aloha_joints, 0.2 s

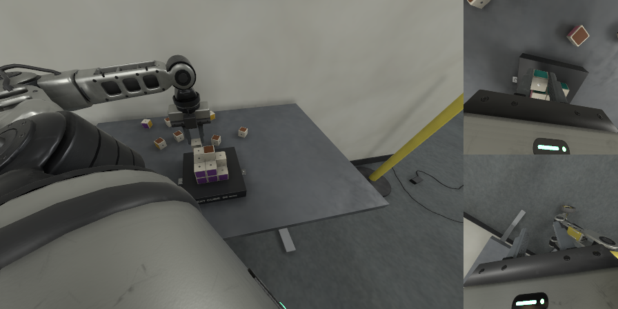R joints 123 78 -107 122 104 -99 -66, 339 -325 1011, 0 0 -100, -94 -34 0, 51. L joints 110 102 -111 126 86 -92 80, 282 419 905, 0 0 -100, 83 -55 0, 30. Torso joints 375. Base. Head 46 47. Camera 96 57 1247, 48 49 -73, 72 -70 0
[1.920, 1.786, -1.929, 2.192, 1.498, -1.600, 1.402, 0.28, 2.145, 1.353, -1.866, 2.126, 1.811, -1.735, -1.147, 0.46, 0.375, 0.000, 0.000, 0.000, 0.798, 0.821]

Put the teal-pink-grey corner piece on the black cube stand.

[1.880, 1.775, -1.969, 2.192, 1.461, -1.530, 1.416, 0.18, 2.144, 1.353, -1.866, 2.126, 1.811, -1.734, -1.147, 0.46, 0.375, 0.000, 0.000, 0.000, 0.797, 0.821]
